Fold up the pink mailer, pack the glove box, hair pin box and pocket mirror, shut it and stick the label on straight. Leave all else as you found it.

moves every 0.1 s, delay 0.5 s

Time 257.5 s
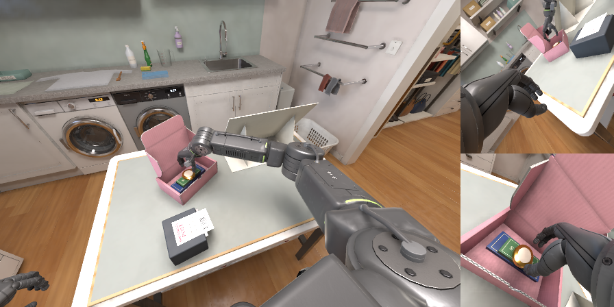C542 R460618369497600502419497559044t513512604i520569605m506570605r491534555l482533550e553576333 L401612274504596527488527404013t513474605i518447605m503448605r490449602l477446591e386553170 E472542

R479440520508500512500e489483507 L547503554504499500500e489510589
R477441521509500513500e484484508 L547502554504499500500m500499500
R476441522509500513500 L547503553
R474443523509500513500 L547503553503499500500t500501500
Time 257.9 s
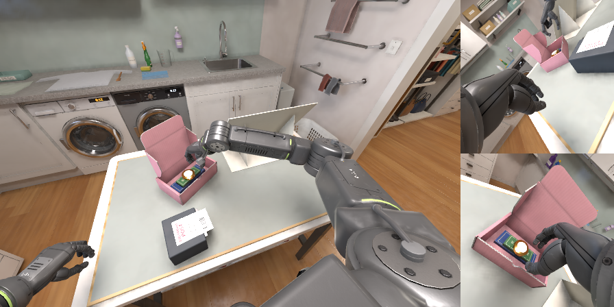C542 R468605365490599507420488558039t513514604i520566605m505565605r492534555l482533550e564572332 L415613291503595530489530405003t513468604i518452605m503453605r490451602l477450591e376556193 E472542

R468451527508500511500 L547503553503500500500
R461462531507500510500 L547504553503499500500e526516573
R454480535 L546505554503499500500e531515569
R452494534503500504500 L543509555503499500500e535514564
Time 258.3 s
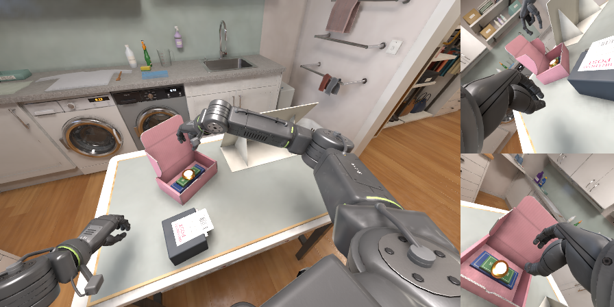C542 R461586372477596517422472556040t513513604i520566605m505566605r492534555l482533550e561567334 L430614308504594533489533406003t513468605i518452605m503453605r490452602l477450591e374559221 E472542

R464501525 L536516556
R479502513 L527523553
L516519538
L508511521
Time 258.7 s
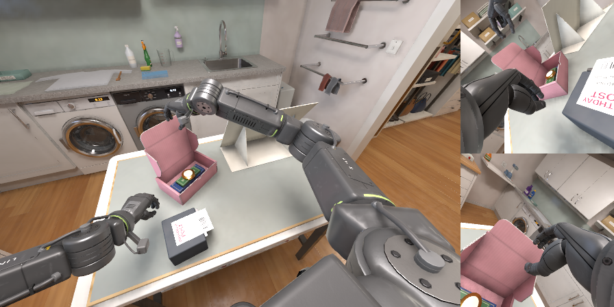C542 R449572382467592523426460554040t513513604i520566605m505566605r492534555l482533550e549563337 L445616325504594535490535407004t513469604i518452605m503452605r490452602l477450591e381564244 E472542

hold
R500500498
hold
hold
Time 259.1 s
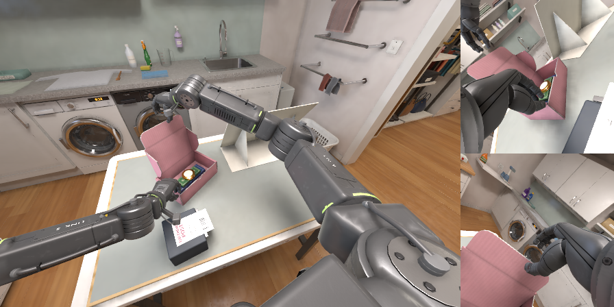C542 R440573388466591524426458553040t513513604i520566605m505566605r492534555l482533550e539562336 L455622341504593536490537407004t513469604i518452605m503452605r490452602l477450591e393569259 E472542

hold
R501508499 L500504501
R501517500 L500507502
R502525500 L500510502
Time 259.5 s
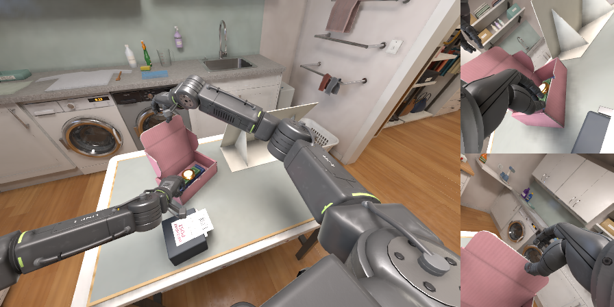C542 R439573388466591525427458553040t513513604i520566605m505566605r492534555l482533550e539562337 L456623344504593537490537408004t513469604i518452605m503452605r490452602l477450591e394570261 E472542

R502526500 L501509501
R502519500 L500506500
hold
L500505501
Lt501504501
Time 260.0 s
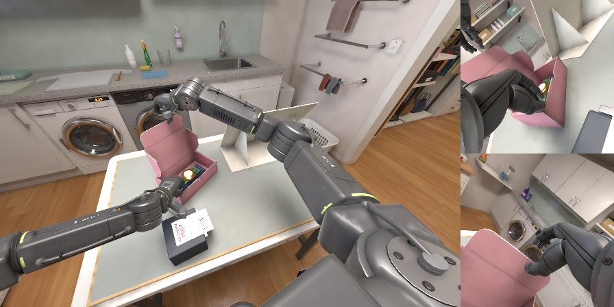C542 R440576389466591525427458553040t513513604i520566605m505566605r492534555l482533550e539565336 L456624344504593537490537408004t513469604i518452605m503452605r490452602l477450591e394571261 E472542

hold
Lt501505502
hold
Rt500502500i500497500m500498500 Lt501506502
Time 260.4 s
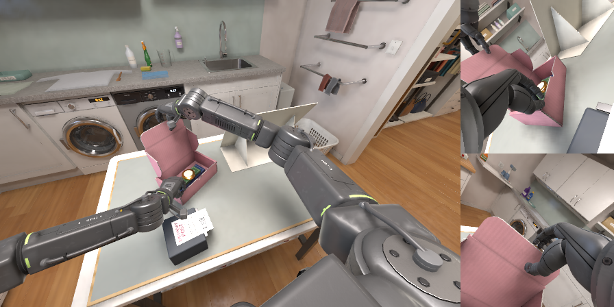C542 R440582389466591525427458553040t513513604i520566605m505566605r492534555l482533550e539567337 L456625345504593537490537408001t512466604i518452605m503452605r490452602l477450591e394572262 E472542

Rt500505500i500495500m500495500
R500500500i500495500 Lt502507502
Ri500495500m500495500 Lt502507502
Rt500503500i500495500m500496500 Lt502508502
Ri500495500m500496500
Rt500503500i500495500m500496500 Lt502509502
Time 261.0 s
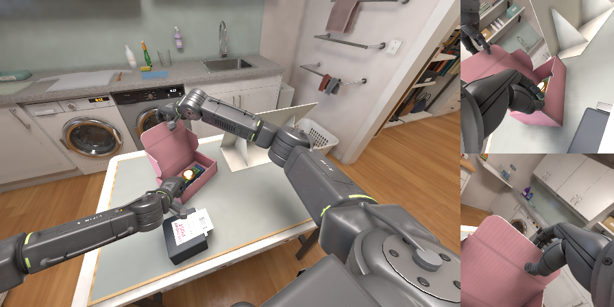C542 R440582389466591525427458553036t513515604i520563605m505563605r492534555l482533550e539567337 L456625345504593537490537408001t512466604i518452605m503452605r490452602l477450591e395572262 E472542

Rt500503500i500495500m500496500 Lt502509503
Rt500503500i500495500m500496500
Rt499503500i500494500m500495500 Lt502510503
Rt499503500i500494500m500495500
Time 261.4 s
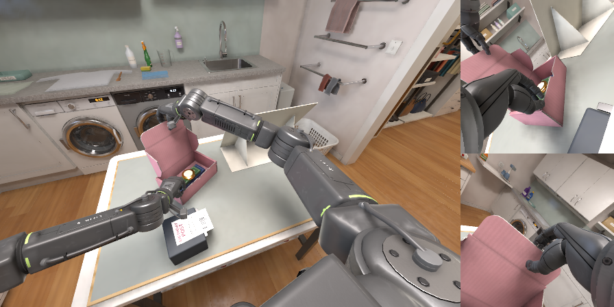C542 R440582389466591525427458553026t513519604i520557605m505558605r492534555l482533550e539567337 L456625345504593537490537408002t512467604i518452605m503452605r490452602l477450591e395572262 E472542

Rt500504500i500494499m500495500 Lt503511502
Rt500504500i500494499m500495500
Rt500504500i500495500m500495500
Rt500504500i500496500m500495500
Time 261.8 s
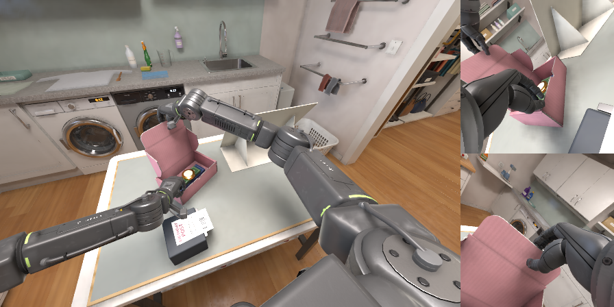C542 R440582389466591525427458553017t513522604i520551606m505553605r492534555l482533550e539567337 L456625345504593537490537408002t512467604i518452605m503452605r490452602l477450591e395572262 E472542

Rt500504500m500495500 Lt503512503
Rt501507498i499495498m500497498
Rt503523490i496488494m499491494r500500498l500500498
Rt505536479i495482490m498486489
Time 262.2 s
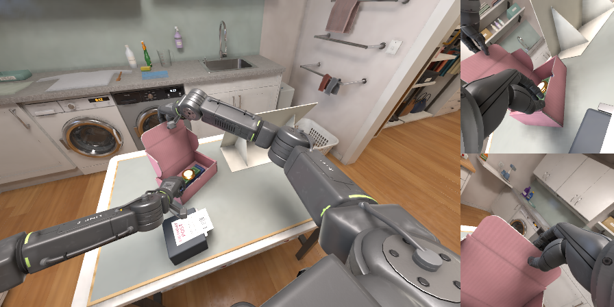C542 R440582389466591525427458553006t513527604i520544605m505546605r492534555l482533550e539567336 L456625345504593537490537408002t512467604i518452605m503452605r490452602l477450591e395572262 E472542

Rt506537477i495481489m498484489r500500497l501500498 Lt503513502
Rt506536477i496480489m497483489l501500498
Rt506535478r500500498
Rr500500498l500500498 Lt503513503
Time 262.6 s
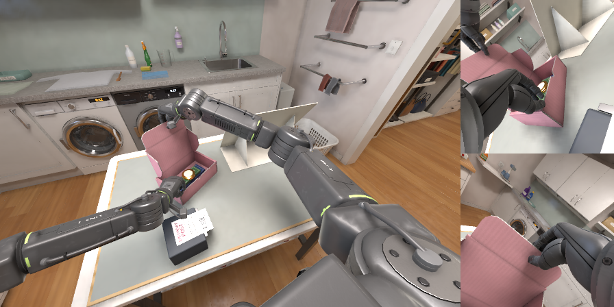C542 R440582389466591525427458553000t513529604i519542605m506542604r492534555l482533550e539567336 L456625345504593537490537408003t512468604i518452605m503452605r490452602l477450591e395572262 E472542

Ri494481489r500500498l500500498
Lt503513503
Rr500500498l500500498
Lt503514503
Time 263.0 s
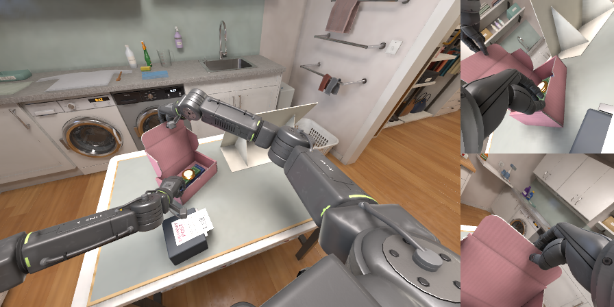C542 R440582389466591525427458553000t513531603i520541605m505541604r492534552l483533547e539567336 L456625345504593537490537408003t513468604i518452605m503452605r490452602l477450591e395572262 E472542

hold
Rt505536477r500501499l500501499
hold
R499500500
Rr500501499l500501499
hold
R500499500
Lt503515502
Rr499501499
R503500498503500504500
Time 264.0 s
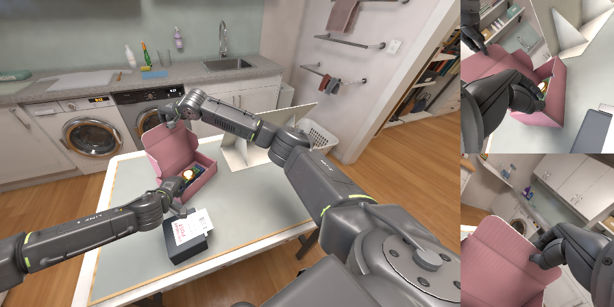C542 R440582389466591525427458553000t513531603i520541605m505541604r492534548l482534543e539567336 L456625345504593537490537408003t513468604i518452605m503452605r490452602l477450591e394572262 E472542

R508501495507500509500 Lt503514503
R513502491511500515500
R517503489513500518500 L501506499500500500500
R518504487514500520500
R517504487514499521500
R516505488514499521500
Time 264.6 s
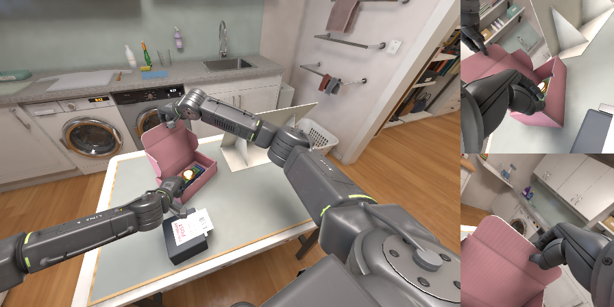C542 R440582389465590526427456553000t513531603i520541605m505541604r491536547l482535543e541569336 L456625345504593537490537408004t513469604i518452605m503452605r490452602l477450591e395572262 E472542

R514507490514499520500
R512509491514500518500
R509513493513500516500
R506516496511500515500 Lt502514503
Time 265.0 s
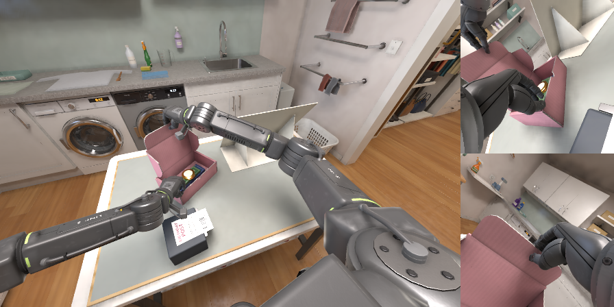C542 R444582386449578537437437546000t513531603i520541605m505541604r491536547l482535543e551580332 L455625345503593538490538408003t513468604i518452605m503452605r490452602l477450591e394572262 E472542

R501519500509500513500
R496523504508500511500
R492527507507500509500 L500506500
R488530509505501507500t505533479i494480489
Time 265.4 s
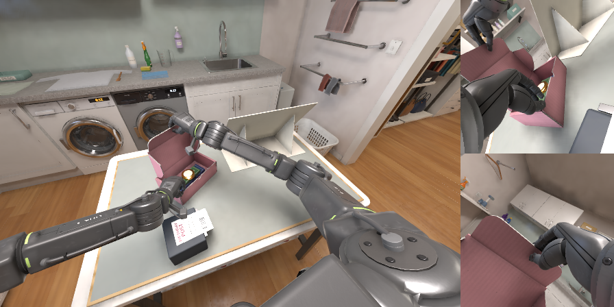C542 R448583383435560547452420535000t513531603i520541605m505541604r491536547l482535543e554595324 L455625345503593538490538408003t513468604i518452605m503452605r490452602l477450591e394572262 E472542

R486531511504501505500
R483532512502501503500
R480533515
R482530513t505536477m498484489
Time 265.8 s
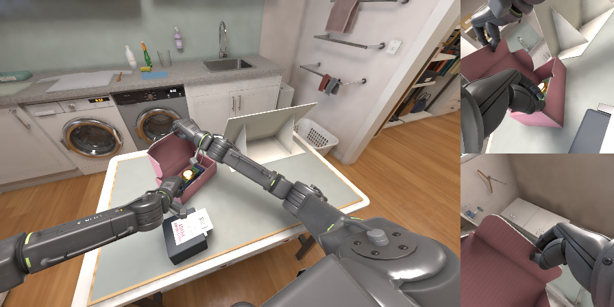C542 R448587383427544552464410526000t513533603i520542605m505542604r491536547l482535543e549606316 L455625345503593538490538408003t513468604i518452605m503452605r490452602l477450591e394572262 E472542

R487524509
hold
R498513502 Lt501515502
hold
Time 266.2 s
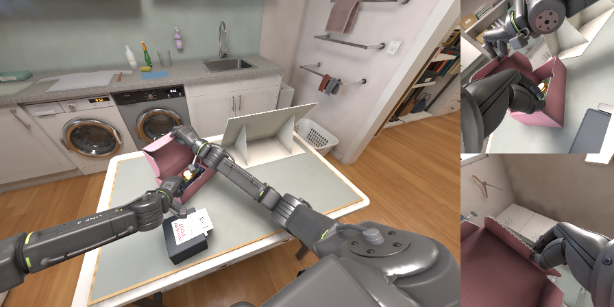C542 R444594386425537555470407521000t513531603i519541605m505542604r491536547l482535543e540610312 L455625346503593538490538408003t513468604i518452605m503452605r490452602l477450591e394572263 E472542

hold
Lt500514503
R503508499t503522490i497487494m499488494
R506506497t500502500i500499500m500499500
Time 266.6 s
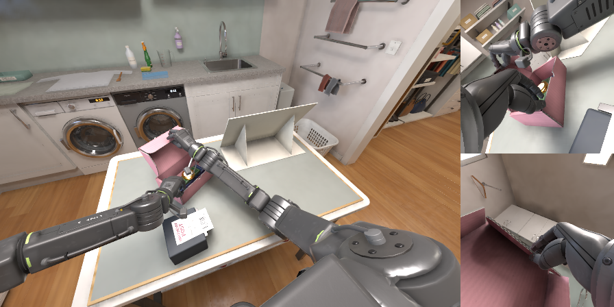C542 R440598389424534555472406520000t513532603i520543606m505545605r491536547l482535543e534610312 L455625345504593538490538408003t513468604i518452605m503452605r490452602l477450591e394572262 E472542

R510503495497500496500t500499500i501501500m501501500
R512500494497500496500t501498499m501501499
R512497493497500497500t500498499i501502500m500501499
R512496492498500497500t500498499i500502499m500502499 Lt500514502
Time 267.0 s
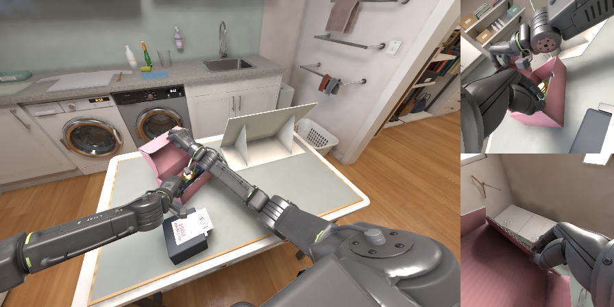C542 R440598389424534555472406520000t512532603i518543606m505545605r491536547l482535543e534610312 L455625345504593538490538408003t513468604i518452605m503452605r490452602l477450591e395572262 E472542

R512495492498500497500t500493500i501511498m500507500r500500501l500500501
R512495492t500487501i500518496m500513500r500498505l500498504
R511495492498500498500t500484501i499523494m500517501r500499504l500499503
R511494492t500487501i499524494m500517500l501499505
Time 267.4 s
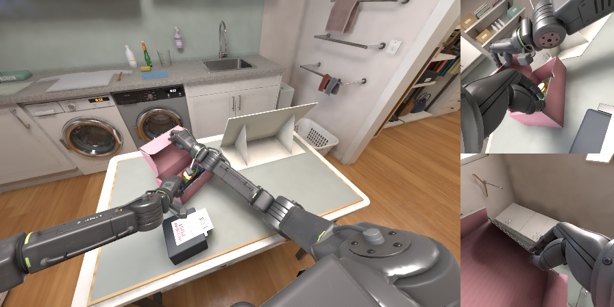C542 R443598387425538554469408522006t513528603i520546607m505547605r491536547l482535543e540610311 L455625345504593538490538408003t513468604i518452605m503452605r490452602l477450591e394572262 E472542

R511494491498500498500t500493501i500509501m500512500r500498503
R512493491i500498503m500508499r500498503l501499503 Lt500513503
R518493487499500498500m500503500
R530493478i500495502m500499500r500500502l500500501
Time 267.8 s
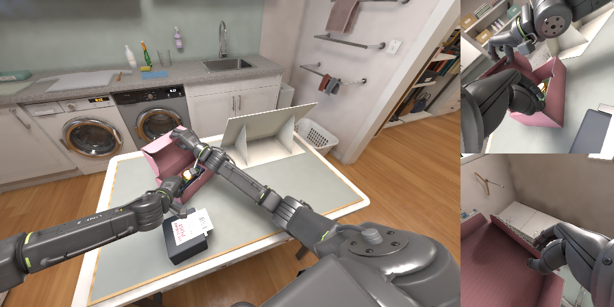C542 R447596384426541554467409524033t513517604i520563603m505561605r491534551l481533546e546610311 L455625345504593537490538408004t513469604i518452605m503452605r490452602l477450591e394572262 E472542

R542493470m500496501
R550492464m500495501r500501501
R545493467i500498500m500497500r500501501 Lt500513503
R530495477
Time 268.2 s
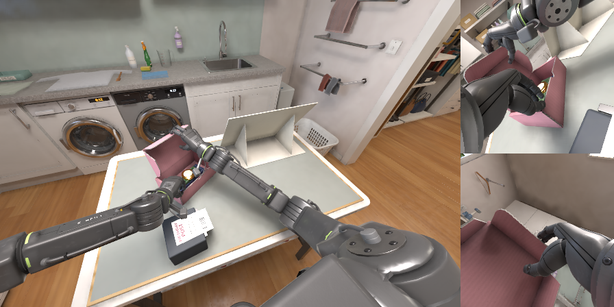C542 R451594381427543553465410525050t513510605i520571605m505574605r491533554l482533549e551610311 L456625345504593537490538408004t513469604i518452605m503452605r490452602l477450591e394572262 E472542

hold
hold
Ri500501500
hold
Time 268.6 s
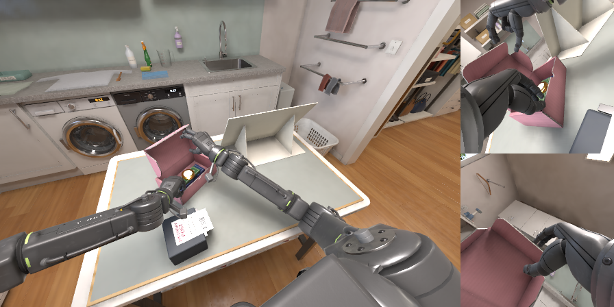C542 R465592371428544553464410526047t513510605i520568606m505569606r491533555l482533550e566611304 L455625345504593537490538408004t513469604i518452605m503452605r490452602l477450591e394572262 E472542

R500499500t500501500i500499500m500499500 Lt500513502
R498491501496499495500t500505500i500497500m500497500e510480520
R496482502492499489500t500500499i500499500m500499500
R496475503488499483500t500500499
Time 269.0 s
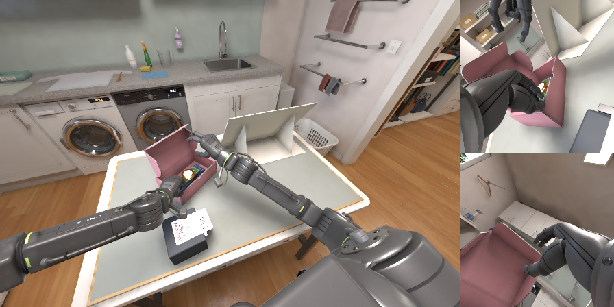C542 R468592368427544553464410526046t513510605i520568606m505569605r491534556l482533550e570611302 L455625345504593537490538408003t513468605i518452605m503452605r490452602l477450591e394572262 E472542

R497472504486500481500t500499500
R497472505486500479500
R496473505486500479500
R493476507486500479500
R490479508486500479500
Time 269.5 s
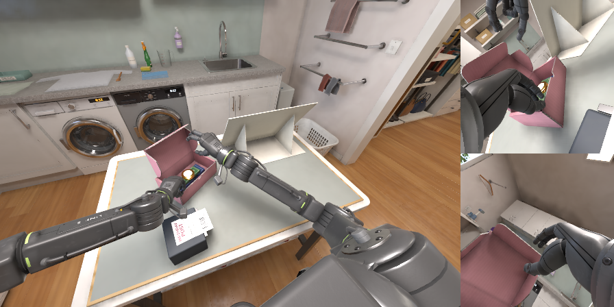C542 R467588369430550550459414529043t513512604i520567606m505567605r491534556l482533550e574602311 L455625345504593537490538408003t513468604i518452605m503452605r490452602l477450591e394572262 E472542

R485485511486499479500
R480490513486499480500
R475495516486499480500
R472499518486500480500
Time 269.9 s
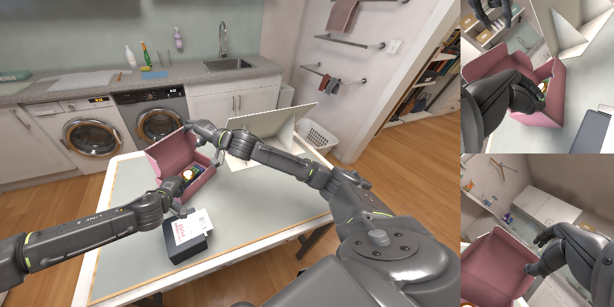C542 R466581370443571541442430541044t513511605i520567606m505568605r491534556l482533550e574582325 L455625345503593537490538408004t512469604i518452605m503452605r490452602l477450591e394572262 E472542

R470502519486500480500
R469504520486500480500
R466506522486500480500
R463509523487500480500
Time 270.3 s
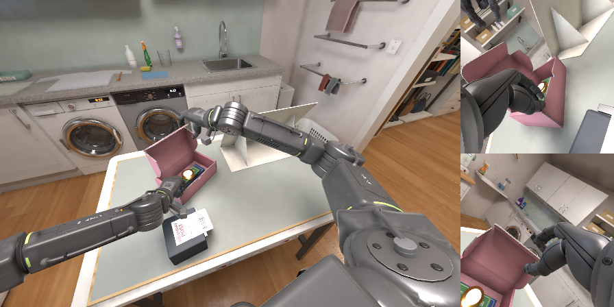C542 R462577374461588528429452551044t513511605i520567606m505568605r491534556l482533550e564572333 L455625345503593537490538408003t512468604i518452605m503452605r490452602l477450591e394572262 E472542

R463513523489500482500
R466514521491500486500
R468516521493501488500
R473515518495501490500
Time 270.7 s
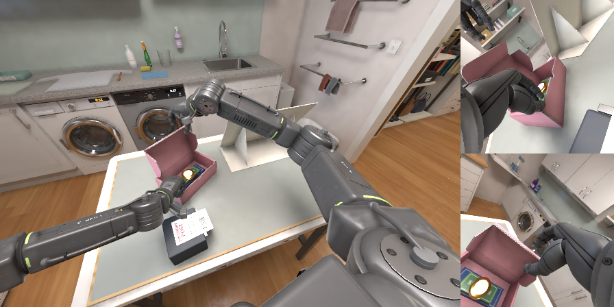C542 R454578380481597513420477556044t513511605i520567606m505568605r491534556l482533550e545564337 L456625345504593537490538408003t512468604i518452605m503452605r490452602l477450591e394572262 E472542

R482511511497501493500
hold
hold
hold
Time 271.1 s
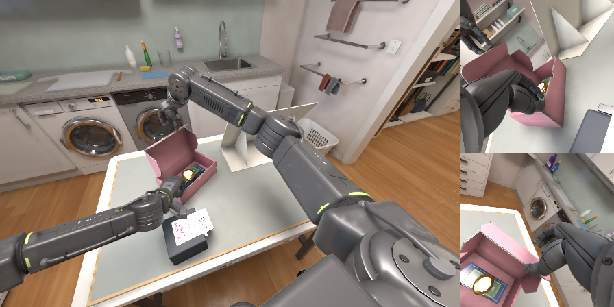C542 R443581386500600499418500557044t513511605i520567606m505568605r491534556l482533550e521556335 L456625345504593537490538408003t513468604i518452605m503452605r490452602l477450591e395572262 E472542

hold
R510506494
R519511487
R529516481e558528522
